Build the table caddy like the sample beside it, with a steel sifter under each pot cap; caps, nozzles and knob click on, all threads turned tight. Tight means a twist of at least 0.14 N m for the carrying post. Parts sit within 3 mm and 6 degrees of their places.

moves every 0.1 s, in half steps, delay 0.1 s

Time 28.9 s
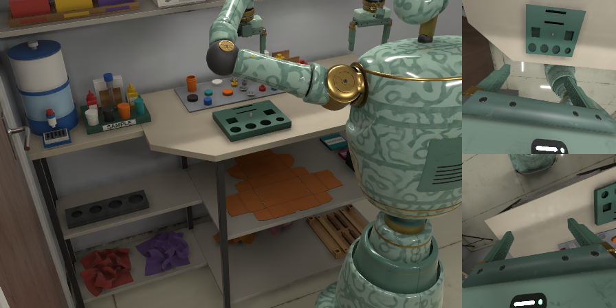C534 R612654634500600500403500476110e684601632 L506651610500600500597500524110e492622544

hold
B501501503
B502503510
L499500498 B504507521
R497500499 B506510532
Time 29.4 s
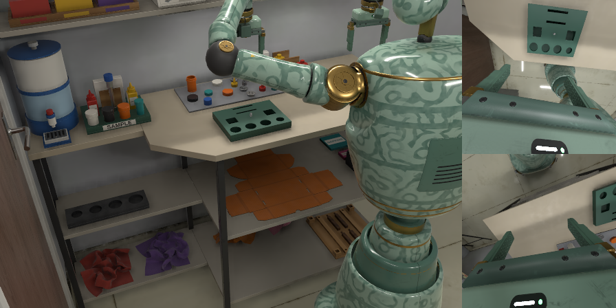C534 R609654634500600500403500475110e683601633 L504651608500600499597500526110e492622542

B508514541
B509517550
B510520559
B511522566
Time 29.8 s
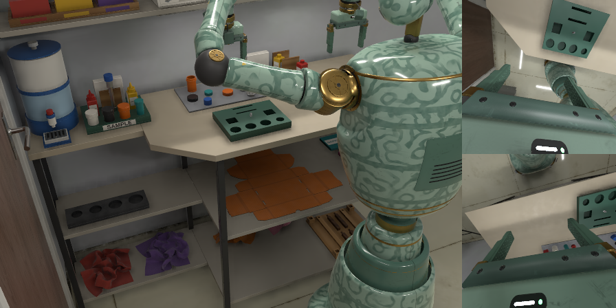C534 R589654632500600500407500462110e665602640 L489651593500600499592500538110e485622528

B513524572
B514526577
B514527580
B514528583
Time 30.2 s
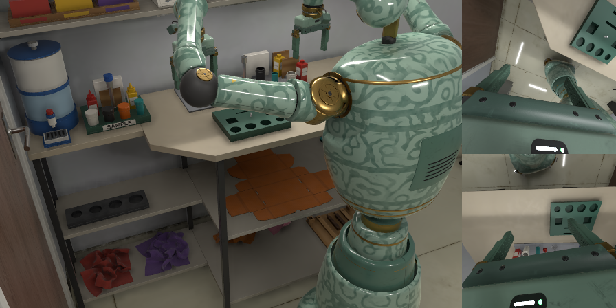C534 R558654624500600500418500443110e631602647 L468651564500600499582500557110e479622500

L501498497 B514528583
B514528582
B514527580
B513525576
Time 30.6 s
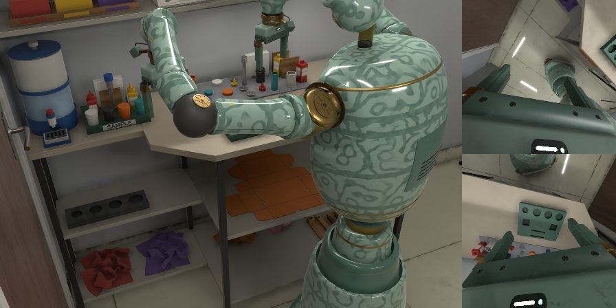C534 R525654606500600500434500425110e591601646 L452651526500600500566500575110e478622467

B512524571
R504498500 B511522564
B511519557
B509516549
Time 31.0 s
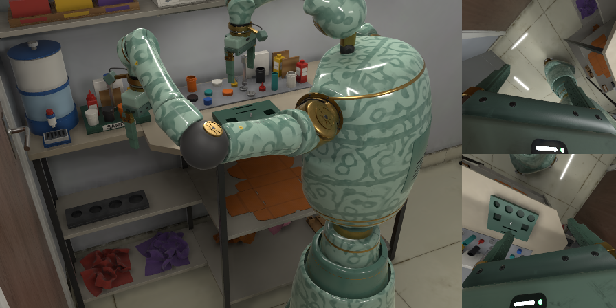C534 R502654585500600501450501413110e557601638 L447651492500600500549500587110e484622439

B507513540
B505510529
B504506519
B502503509
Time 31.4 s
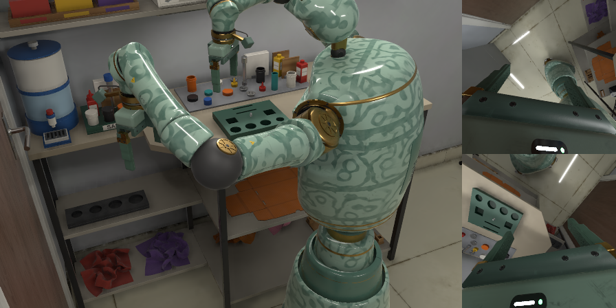C534 R492654572500600501460501409110e539601630 L447651474500600500540500592110e491622424

hold
hold
hold
hold
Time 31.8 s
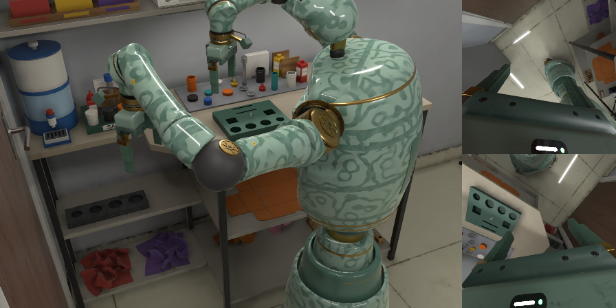C534 R491654572500600500460500408110e536601629 L447651473500600500539500592110e491622422

hold
hold
hold
R502488499e503490498 L502488499e502490499
R503474498e507476496 L503474498e506472499
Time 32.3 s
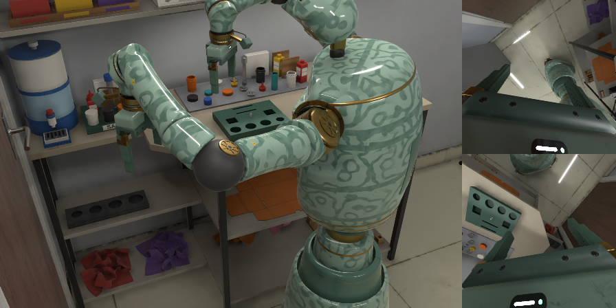C534 R491654572500600500460500408110e536601629 L447651473500600500539500592110e491622422

R504464500e509466495 L504464500e507460500
R503468501e507468496 L503468501e506462501
L498484501e501478502
hold
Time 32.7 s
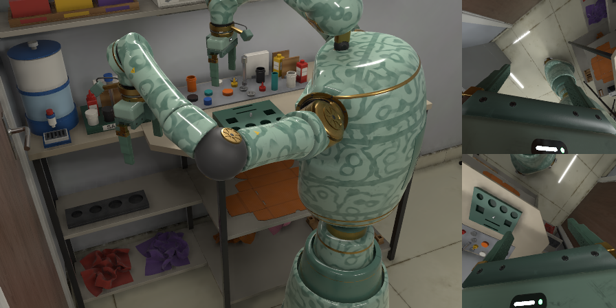C534 R492647571500600500460500408110e538595628 L447645473500600500539500592110e493615422

hold
R500498500
hold
L503498501
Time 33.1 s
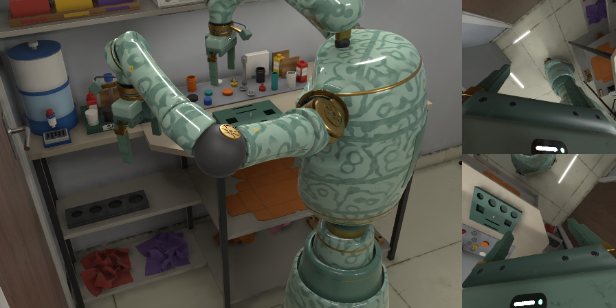C534 R491648571500600500460500408110e538595628 L447645473500600500539500592110e492614422

hold
R500500496497500499500
R501500490491500501500
R504500483487500501500e504506510
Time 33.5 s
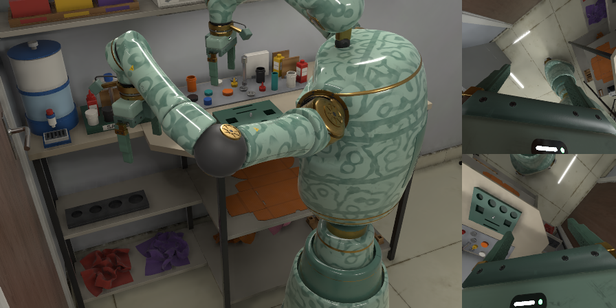C534 R491647571500600499460499408110e538595628 L447645473500600500539500592110e492614422

R504500476481500500500e506504510
R503498470477500500500e506506513
R503496463469500500500e506510517
R506492456465502500500e507516524
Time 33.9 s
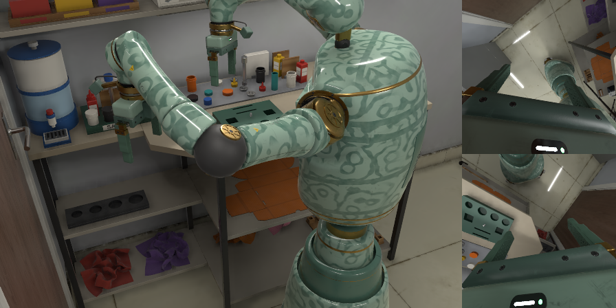C534 R491647566500599484461486409110e538597630 L447645473500600500539500592110e492615422

R506486449458506500500e508518525
R504476446452508499500e510520527
R502466442447510497500e511522529
R499454442442514498500e512526530
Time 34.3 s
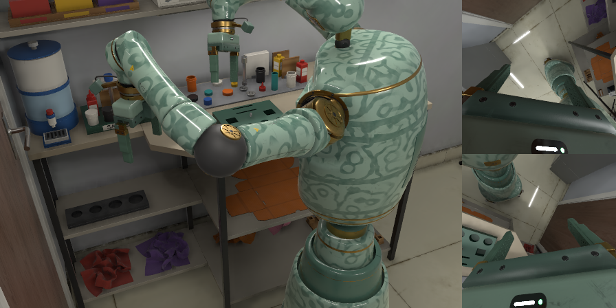C534 R493644555500589455457459420110e540600634 L447645473500600500539500592110e492614422

R497440445439520495500e514530534
R491426451434526491500e516530534
R483414461430530489500e519530535
R474404476428536486500e518534533
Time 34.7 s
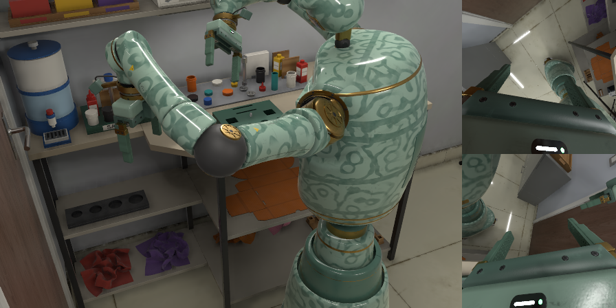C534 R491631544494561421444432452110e542605641 L447645473500600500539500592110e492614422

R465398496425540481500e525534536
R453396519423546477500e527536537
R443402544425550473500e527542537
R432410570425554469500e528540534 Le500500500
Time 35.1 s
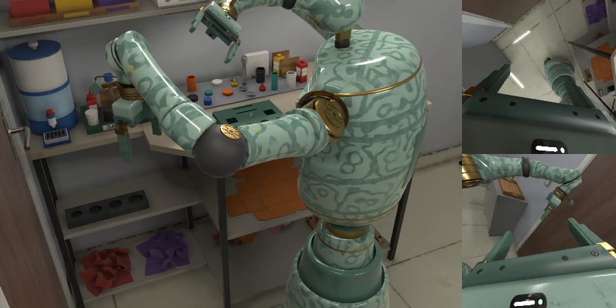C534 R483610544472516405428432509110e547611648 L447645473500600500539500592110e492615422

R426428594424558464500e531540535
R424452617427560458500
R428480638431562456500
R438510651435564451500e537536526
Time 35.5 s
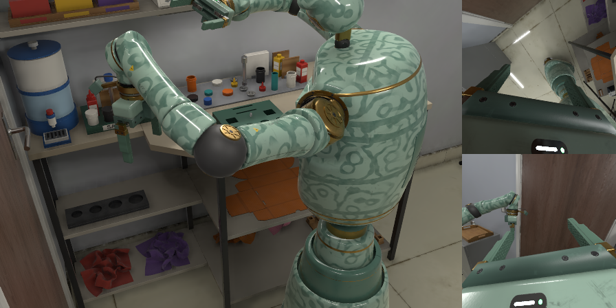C534 R468597564436484425430473566110e554619655 L447645473500600500539500592110e492615422

R451538657440564448500e538534524
R467562656446564446500e540532523
R485580652450564446500e538530519
R508592643458560446500e538526516
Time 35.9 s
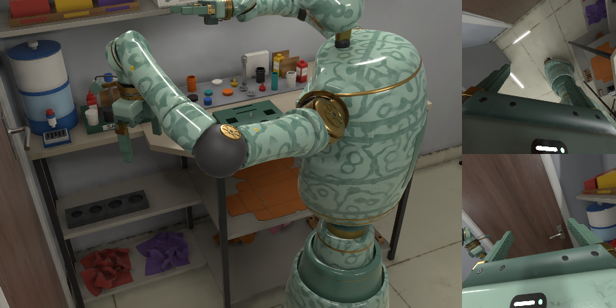C534 R458605596406491468467528590110e562626660 L447645473500600500539500592110e492615422

R528598630464556445500e540520515
R546604617471554445500e536520513
R564604601475550445500e538514512
R578602588481546446500e537514510
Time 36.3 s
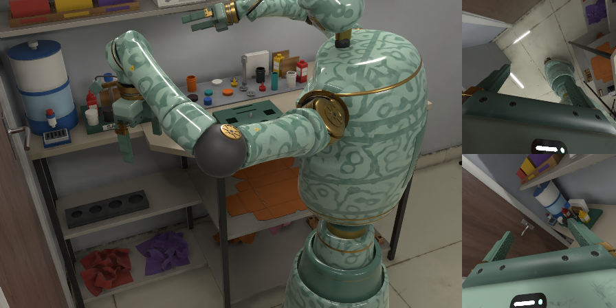C534 R463626623404526505519553583110e570631664 L447645473500600500539500592110e492615422

R588592575486540447500e533514508
R595584564492534449500e532512506
R596572554496528451500e531506504
R597562546497524453500e531506504
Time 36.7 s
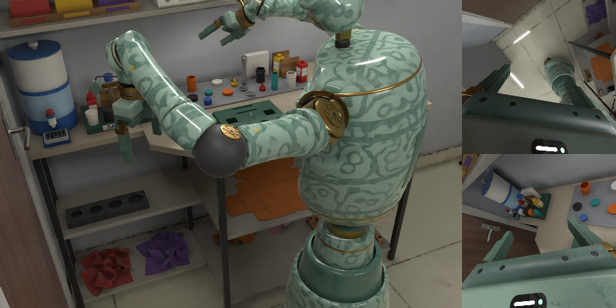C534 R481645638424560525558546567110e578634665 L447645473500600500539500592110e492615422

R594550539501520455500e523506503
R588540533504516460500e523506503
R581530528504512465500e525504503
R574522525504510469500e522500501
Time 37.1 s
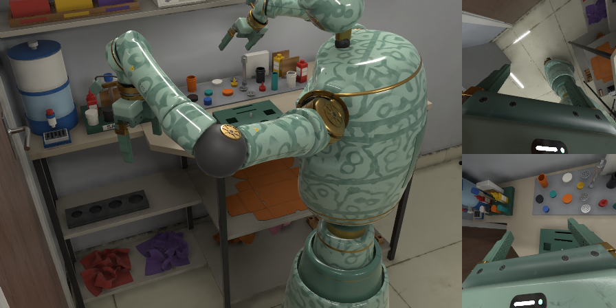C534 R500655646448579534577525559110e585635666 L447645473500600500539500592110e492615422

R565516521507508472500e517502501
R555512518507504477500e517504501
R544508515505502481500e514502501
R536504513504502483500e510502501
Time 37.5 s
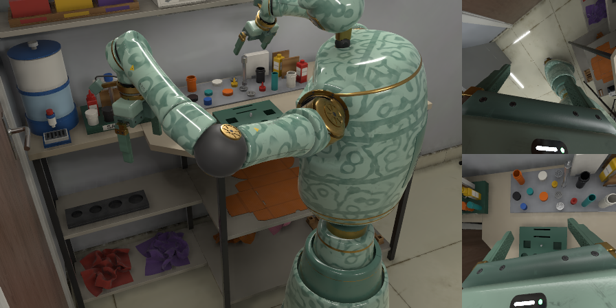C534 R513659651465585539582508556110e589636667 L447645473500600500539500592110e492614422

R527504509503502486500e506502501
R520502506e503500498
R512500504502500496500
R506500501
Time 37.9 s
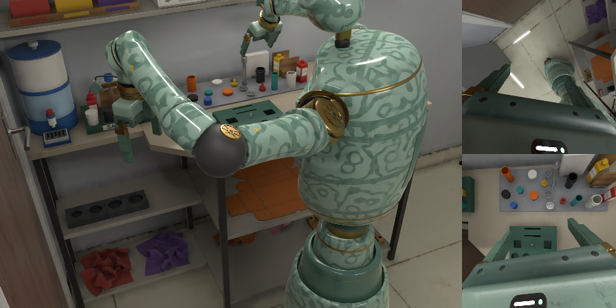C534 R518660653472587541583501555110e591636667 L447645473500600500539500592110e492614422

hold
hold
hold
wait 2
R506484506499500498500
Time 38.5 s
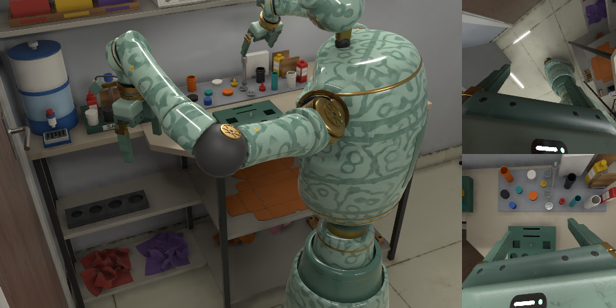C534 R518660653472586542583500556110e591636667 L447645473500600500539500592110e492614422

R515474517
R535494537496500498500
R553524559493500497500
R563542572493500497500
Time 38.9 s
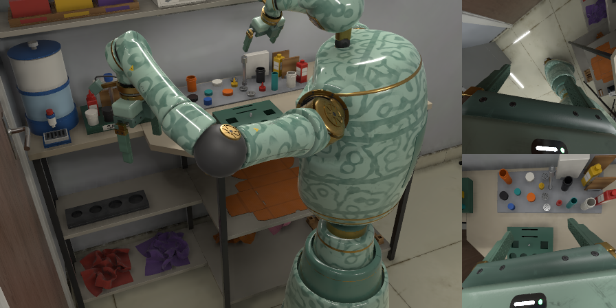C534 R521657657473587541583500556110e596635666 L447645473500600500539500592110e492614422

R567546574493500497500
R566546572495500496500
R566544572495500496460
R566544572493500497460
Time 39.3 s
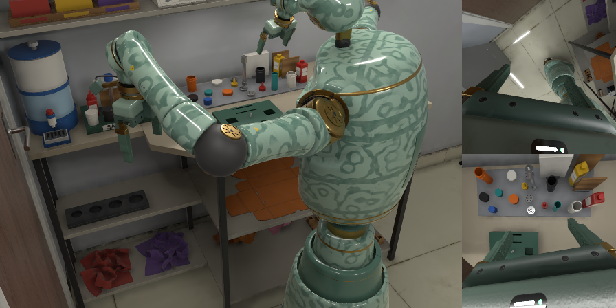C534 R534667672475590537583500556110e618634662 L447645473500600500539500592110e492614422

R566546572493500497460
R563550572493500497478e545492475
R561552568495500496500
R562546570495500496500
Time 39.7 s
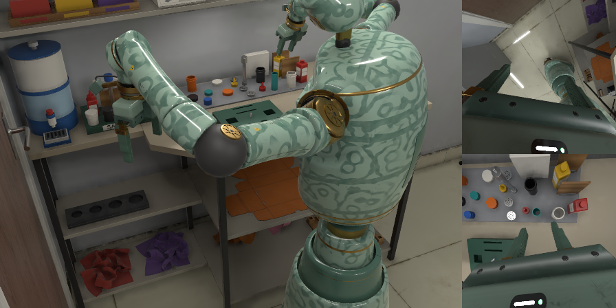C534 R547677688477592533583500556048e631629656 L447645473500600500539500592110e492614422

R566538572493498497500
R567536574493498497500
R561538568496500498500
R543536551498500497500
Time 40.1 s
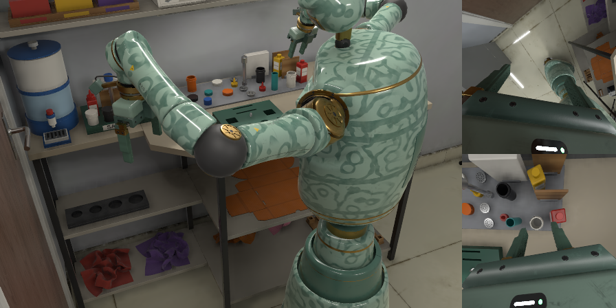C534 R560686704480593529582500557048e635629653 L447645473500600500539500592110e492614422

R526530531499500498500
R512518512
R504506502
hold
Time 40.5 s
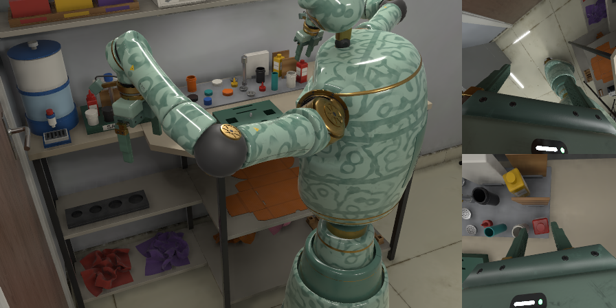C534 R567692712481594528582500557048e635629653 L447645473500600500539500592110e492614422

hold
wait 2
R499508506500504500500
R498518513500508500500
R497532511500508500500
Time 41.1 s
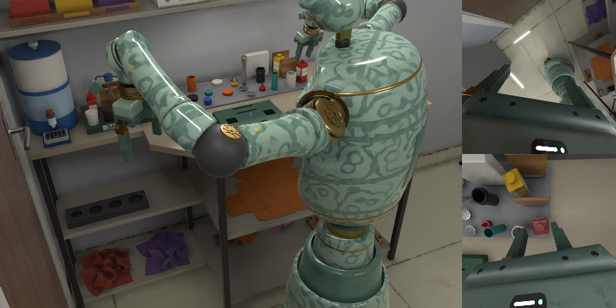C534 R566693713481594528583500556048e634629653 L447645473500600500539500592110e492614422

R500542504
R502546499
R502546499
R500540500
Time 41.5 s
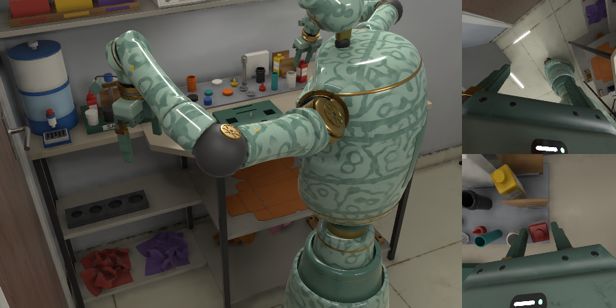C534 R566701714482594529585500553048e632631655 L447645473500600500539500592110e492614422

R500534500
R502522499
hold
hold
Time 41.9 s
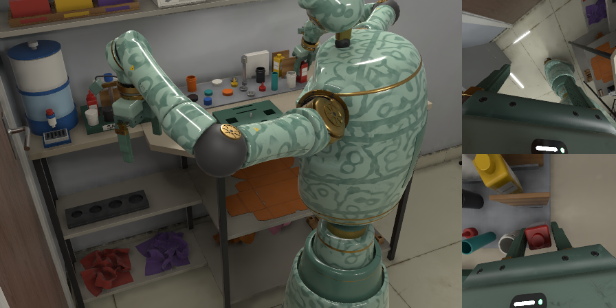C534 R566709714482594529585500553048e630632656 L447645473500600500539500592110e492614422

hold
R500500500500500500485
hold
hold
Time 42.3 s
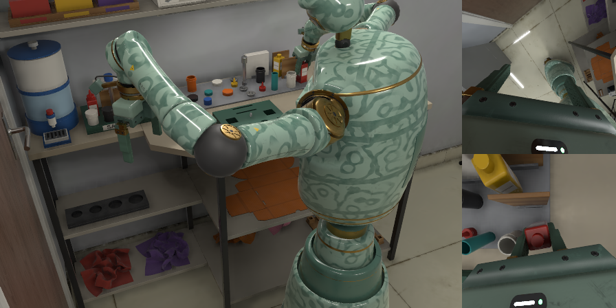C534 R566709714482594529585500553035e630632656 L447645473500600500539500592110e492614422

hold
R500490500
R499470498e510500494
R494442494e514500492
R489418486
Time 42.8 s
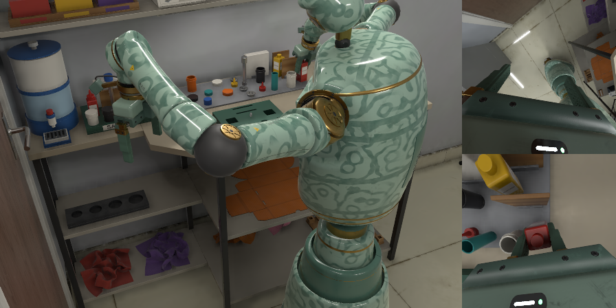C534 R566706714482594529585500553035e631631656 L447645473500600500539500592110e492615422

R475412471500502500500
R459424452
R444448436500504500500
R434476423500504500500
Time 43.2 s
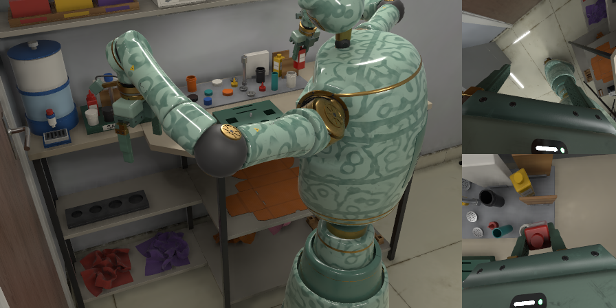C534 R561690708482594529585500552035e633630654 L447645473500600500539500592110e492615422

R431496418500504500500
R430504416500504500500
R430506416500506500500
R431506418
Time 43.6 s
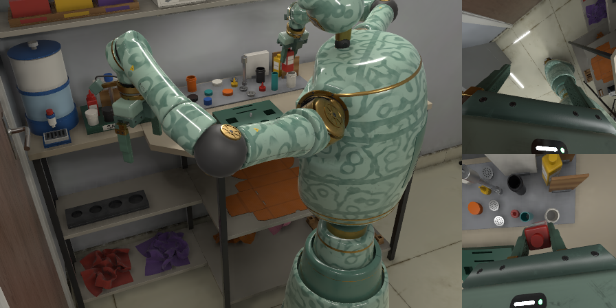C534 R547687691483594530587500549035e627631658 L447645473500600500539500592110e492615422

R430506416500504500500
R430508416500504500500
R430508416500506500500
R430508416e407530520
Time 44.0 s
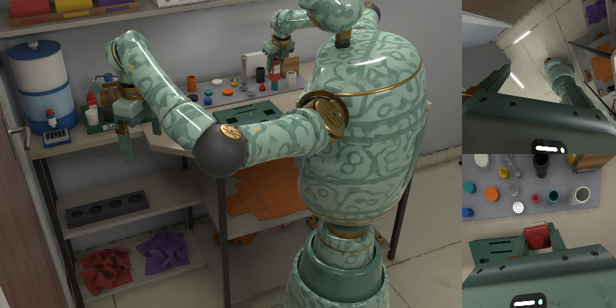C534 R533689673484594530589500546035e614637663 L447645473500600500539500592110e492615422

R430506416500504500500
R431506418503504501500
R431508418501504502500
R430508416500504500500
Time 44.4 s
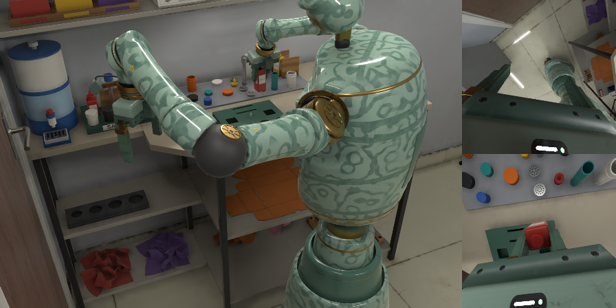C534 R518690655485594531590500543035e593644666 L447645473500600500539500592110e492615422

R430508416500506500500
R431512418
R435516420499504503500
R439520427499504503500
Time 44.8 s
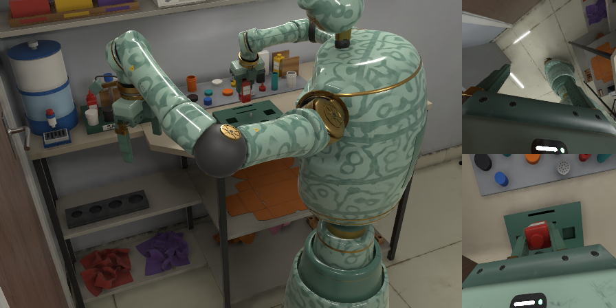C534 R504693637487594531592499540035e570647663 L447645473500600500539500592110e492615422

R454526444500504500500
R473532467500502500500
R492528486
R500514496
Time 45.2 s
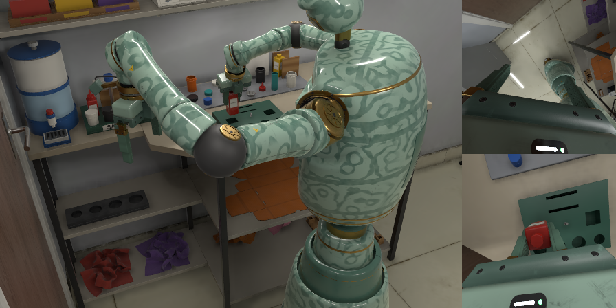C534 R494698625488594532593499537035e555649656 L447645473500600500539500592110e492615422

hold
hold
hold
R498510501493502493500
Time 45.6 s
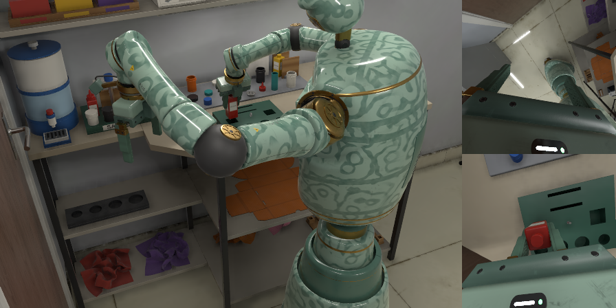C534 R493700624487594531593500538035e555651656 L447645473500600500539500592110e492615422

R498520501486502485500
R497520499490502487500
R498512501497500495500
R498506501
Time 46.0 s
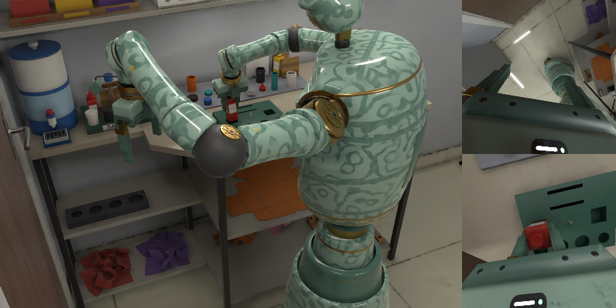C534 R493703625495597526593495537035e554652655 L447645473500600500539500592110e492615422

R497502502
R496502500499500503500
R497502502501500506500
R501504502506500510500
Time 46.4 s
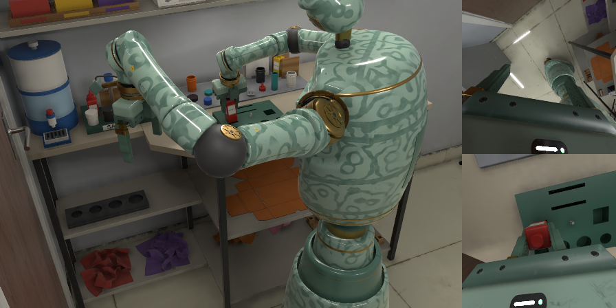C534 R492704625495597525593495537035e553653655 L447645473500600500539500592110e492615422

R504506500508500514500
R505506497506500513500
R505502497504500510500
R503500498
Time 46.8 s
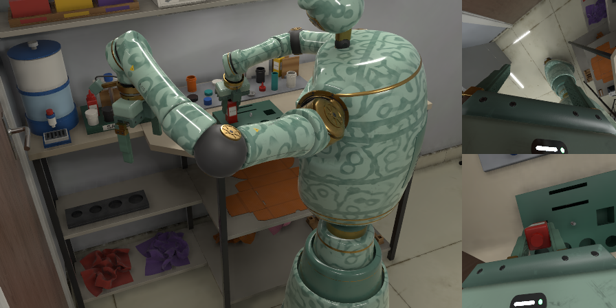C534 R493705625487595529593501537035e556655656 L447645473500600500539500592110e492615422

R502500499501500502500
hold
hold
R502506499
R502514499
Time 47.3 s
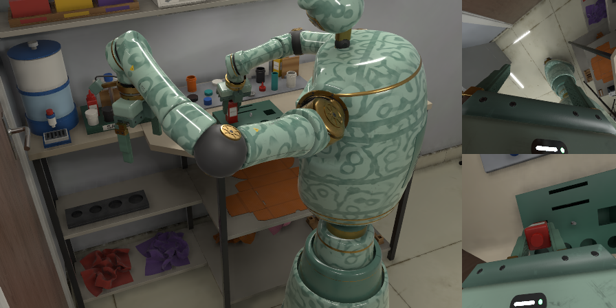C534 R493706624485594530593503537035e556655656 L447645473500600500539500592110e492615422

R502516499
R500512500
R502508499
R502504499500500500507
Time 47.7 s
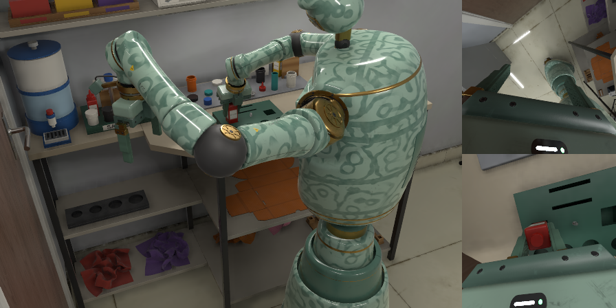C534 R493708624485594530593503537035e557657656 L447645473500600500539500592110e492615422

hold
hold
hold
R501496502
R501478502
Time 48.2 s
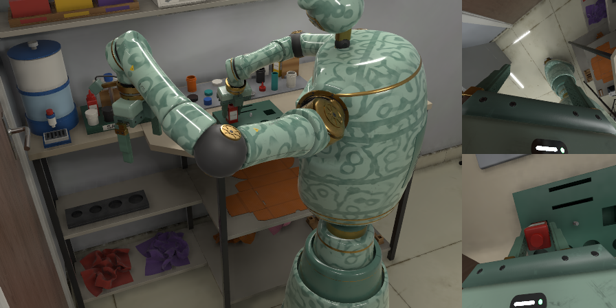C534 R493709624485594530593503537042e557657655 L447645473500600500539500592110e492615422

R500456500
R500428500
R505410509
R523430538506504501500
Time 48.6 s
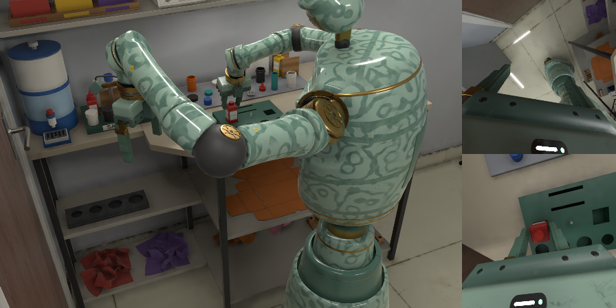C534 R493698625485594530593503537042e556652657 L447645473500600500539500592110e492615422

R544464572511508503500
R558490591513510502500
R560500597513510502500e589508527
R561508596513510502500
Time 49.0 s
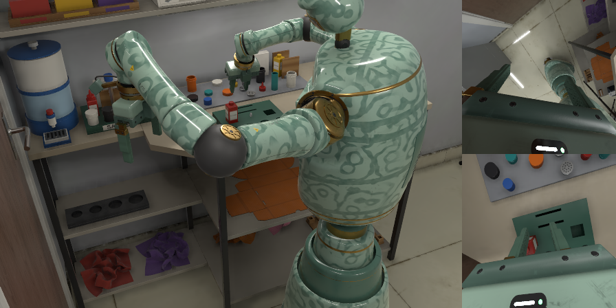C534 R502691640485592537595503532042e567645662 L447645473500600500539500592110e492615422

R561508596513510502497
R561508596513510502500
R561506596514510503500
R561506596515510502500
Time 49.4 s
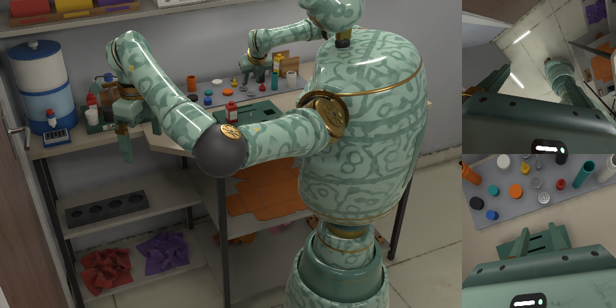C534 R514693661486588546597502525039e586646666 L447645473500600500539500592110e492615422

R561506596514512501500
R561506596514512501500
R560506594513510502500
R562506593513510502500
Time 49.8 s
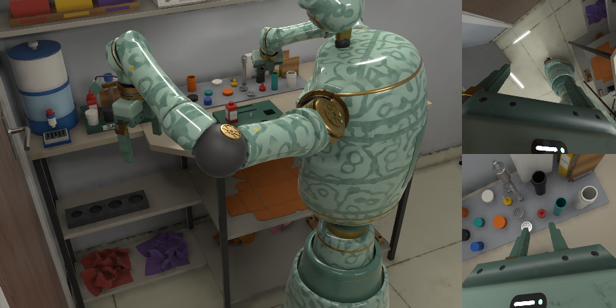C534 R527694681490582556598501517039e602643666 L447645473500600500539500592110e492614422

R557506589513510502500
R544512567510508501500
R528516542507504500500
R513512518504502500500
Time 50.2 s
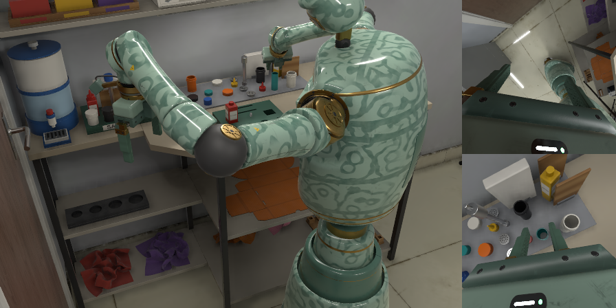C534 R537697698492577563599500512039e612640664 L447645473500600500539500592110e492614422

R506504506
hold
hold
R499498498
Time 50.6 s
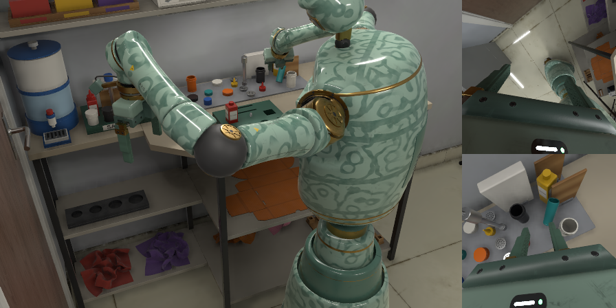C534 R538698700493577564599500511039e613640663 L447645473500600500539500592110e492614422

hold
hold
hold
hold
